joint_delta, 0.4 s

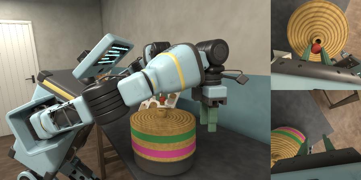R joints 144 26 -90 54 -80 109 20, 635 -252 1065, 0 0 -100, 18 -98 0, 45. L joints 151 5 -88 71 -64 104 15, 495 -17 1092, -1 1 -100, -82 -58 0, 32. Torso joints 324. Base. Camera 513 -743 1267, -18 97 -18, 98 17 -6

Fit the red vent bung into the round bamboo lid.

L501484503491501498507469 B500500500
